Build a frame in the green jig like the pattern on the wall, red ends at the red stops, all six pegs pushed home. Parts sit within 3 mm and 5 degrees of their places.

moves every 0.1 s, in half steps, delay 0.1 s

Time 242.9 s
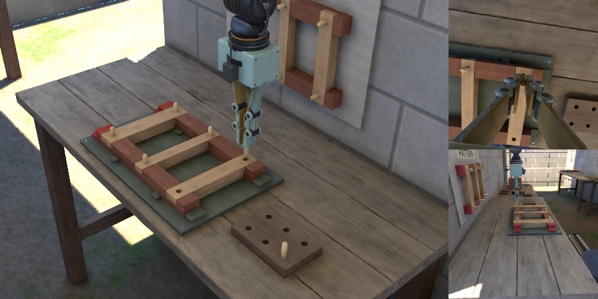C536 R518702543500600500562500422010e453531496

hold
R500504500
R500510500
R500516500
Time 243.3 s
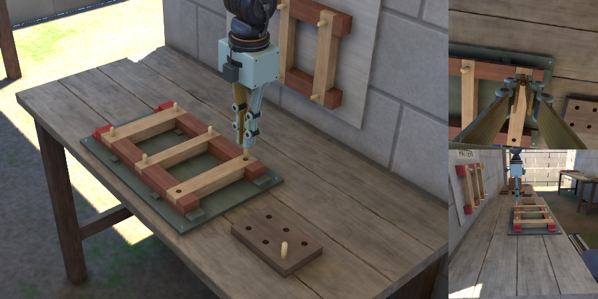C536 R518702543500600500562500422010e453531496

R500518500
R500522500
R500526500
R500528500
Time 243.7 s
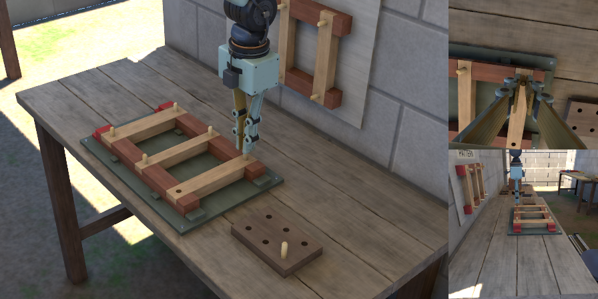C536 R518707543500600500562500422010e455534497

R500526500
R500520500
R500514500
R500506500
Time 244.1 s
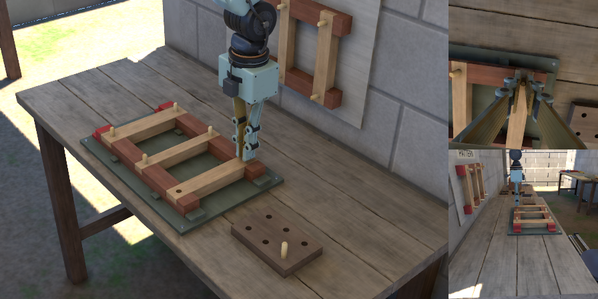C536 R518711543500600500562500422010e457536498

hold
hold
R500504500500500500523
R500502500
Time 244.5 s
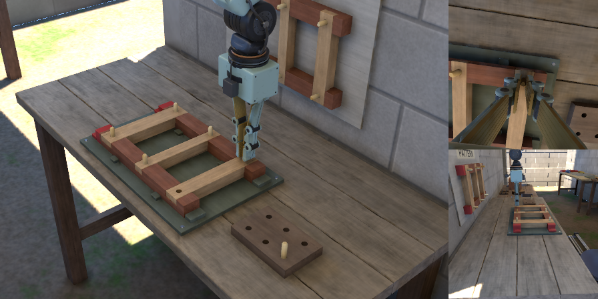C536 R518711543500600500562500422010e457537498

hold
R500496500
R500484500
R500474498
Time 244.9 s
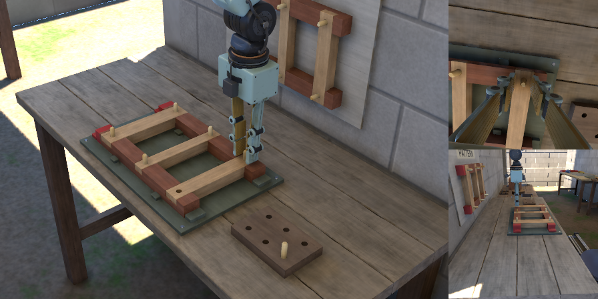C536 R518710543500600500562500422034e456536498

R501460494
R504450484
R509440457
R515444430
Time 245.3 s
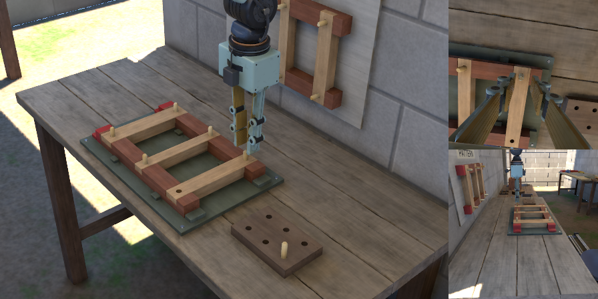C536 R519702541500600500562500422034e454531495

R521458406
R522478396
R525492391
R525498389
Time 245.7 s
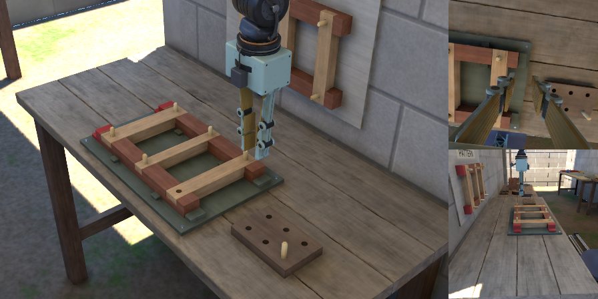C536 R524694518500600501562501422034e455522479

R525500391
R523502390
R524502388
R524502388
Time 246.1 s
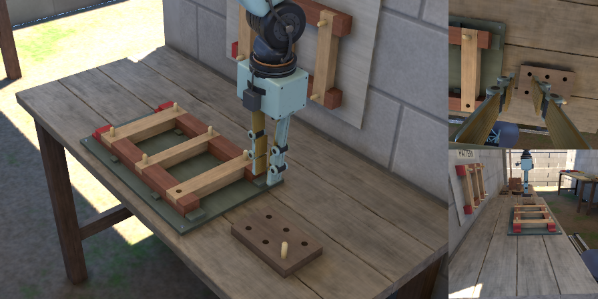C536 R528694498500600502562501422034e458520468

R523508392
R524520395
R521542406
R517562424
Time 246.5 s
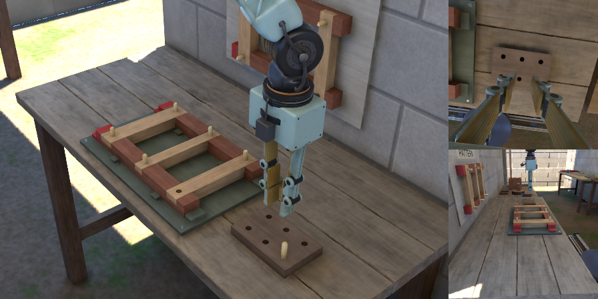C536 R533697475500600502562501422034e462519455

R510572451
R506566475
R502550490
R500532498
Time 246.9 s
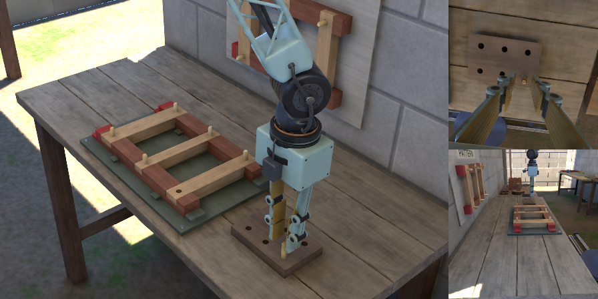C536 R535711466499600501562501422034e471527449

R500514500
hold
R500500500
hold
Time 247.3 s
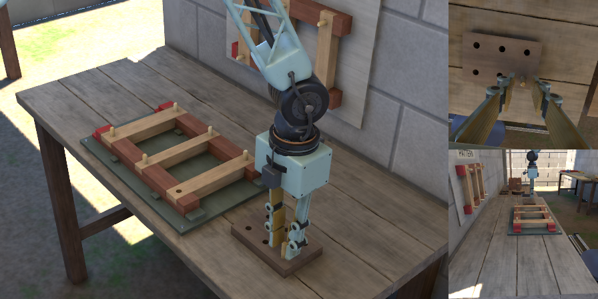C536 R535714466500600500562500422034e473530450

R500500500500500500466
hold
hold
hold
hold
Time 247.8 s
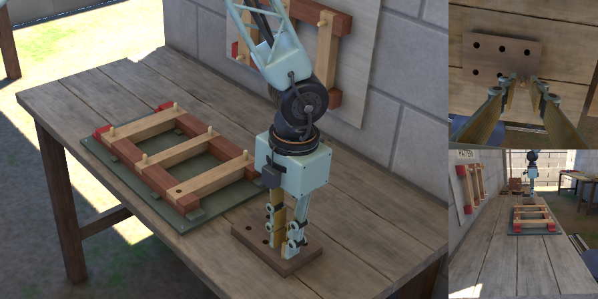C536 R535714466500600500562500422015e473530450

hold
hold
R500490500
R500480500
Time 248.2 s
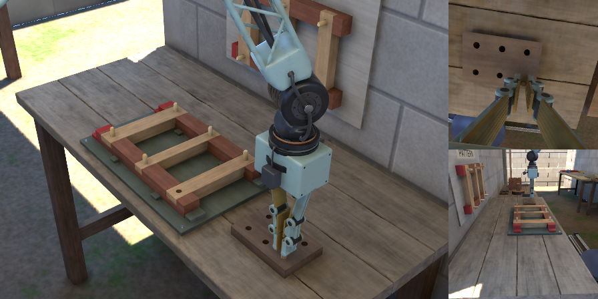C536 R535714466500600500562500422010e473529450

R500466500
R497458503
R485448513
R467446527
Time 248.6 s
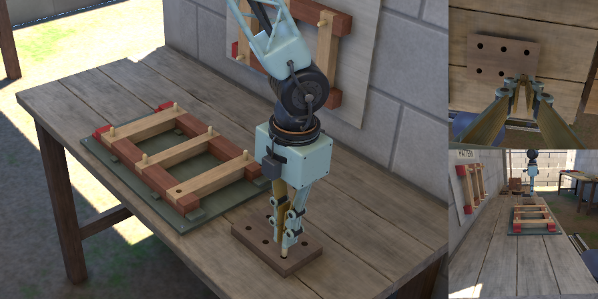C536 R535707466500600500562500422010e470526450

R443458548
R424474564
R414488572
R412494573
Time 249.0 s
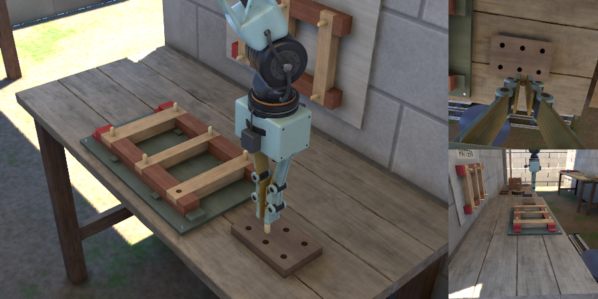C536 R524699475501600500562499422010e459517455

R412500573
R412500573
R412502573
R414502572
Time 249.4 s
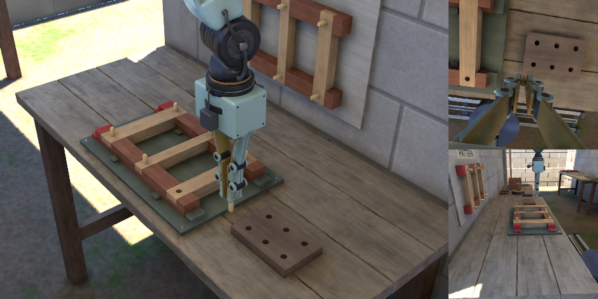C536 R503698492501600499562499422010e447511469

R415502570
R418504566
R430510559
R445512546
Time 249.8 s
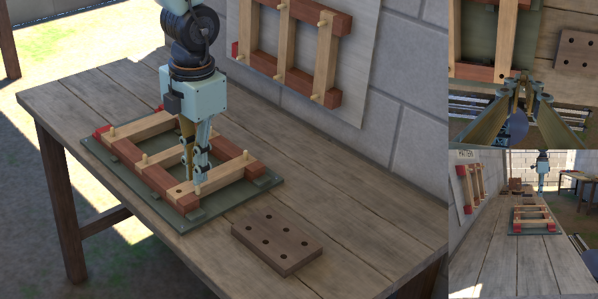C536 R488698505502600499562498422010e440509476

R464514530
R479516518
R492512506
hold
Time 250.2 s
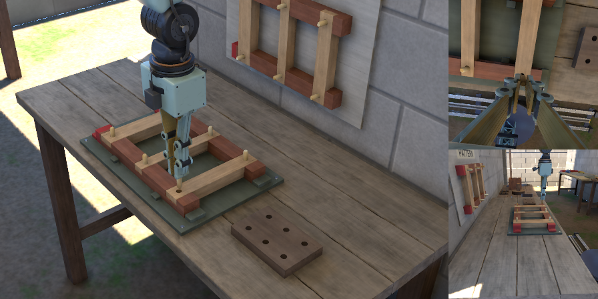C536 R479701512500600500562500422010e438510483

hold
hold
R500506500
R500510500
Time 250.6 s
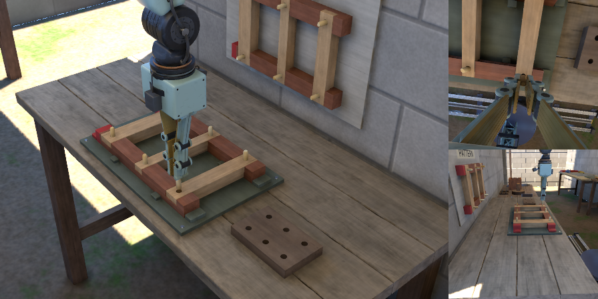C536 R479701512500600500562500422010e438510483

R500516500
R500518500
R500522500
R500526500
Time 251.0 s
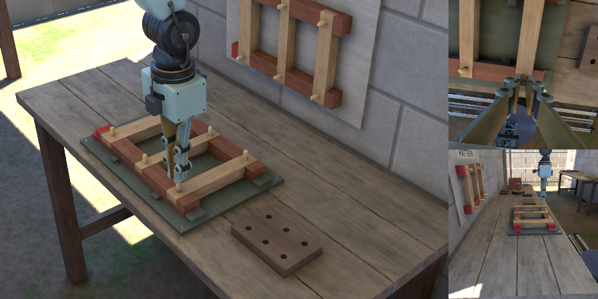C536 R479704512500600500562500422010e440512484

R500528500
R500526500
R500520500
R500514500
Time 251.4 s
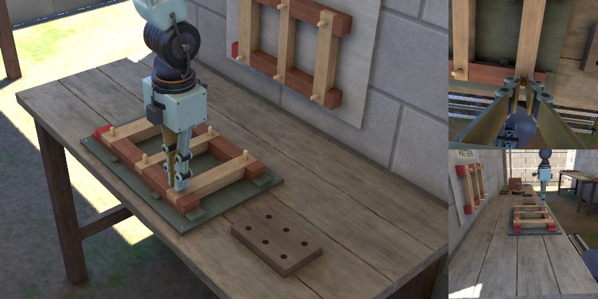C536 R479710512499600500562500422010e443516486

hold
hold
R502504500500500500540
R502502500500500500540
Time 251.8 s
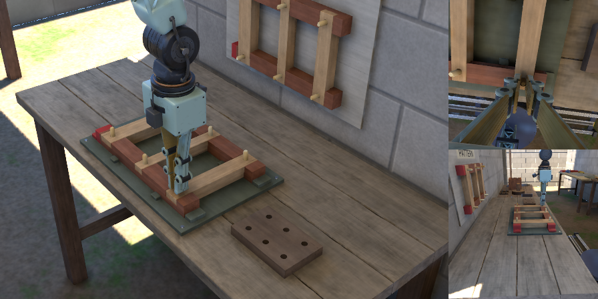C536 R479711512500600500562500422010e444517487

R500500500500500500540
R500496500500500500540
R500482500500500500540
R500468502500500500540
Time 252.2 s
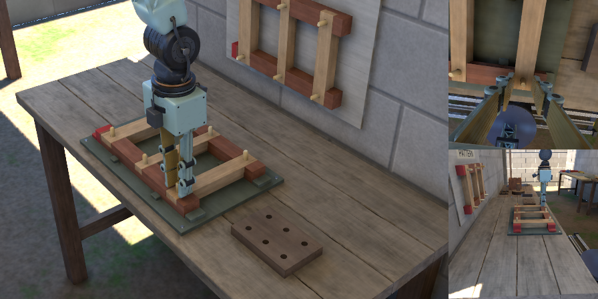C536 R479711512500600500562500422045e444517487

R497442503500500500540
R495422511500500500540
R486414532500500500540
R476420556498500500540
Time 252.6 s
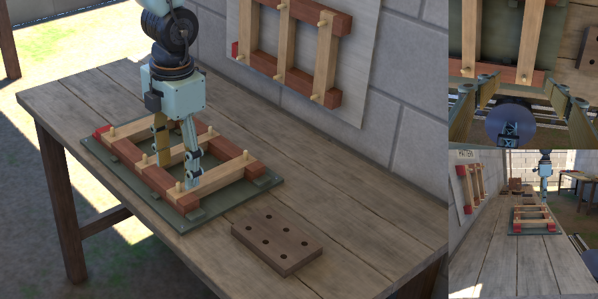C536 R479700513500600501562500422102e437509482

R464436580498500501540
R459452591500500502540
R458464595500500502531
R461466591
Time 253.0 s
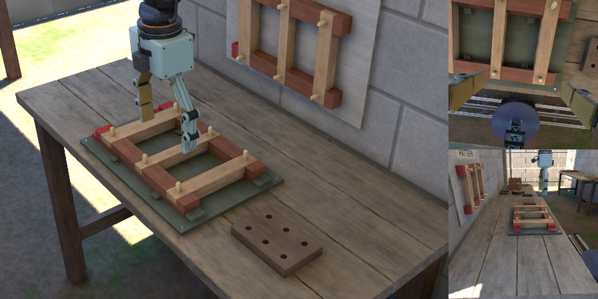C536 R471685530501600499562499422167e421502487

R464470578
R472478563
R481486545
R486492530
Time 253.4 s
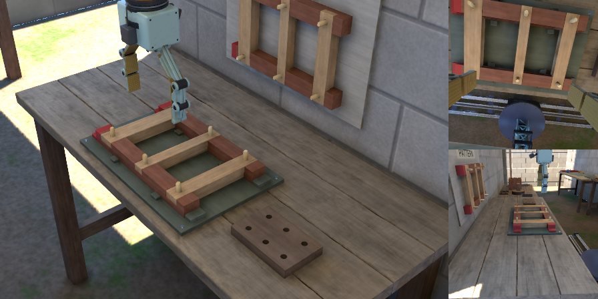C536 R465679544501600499562498422176e415501492

R495496513
hold
R500500500
hold
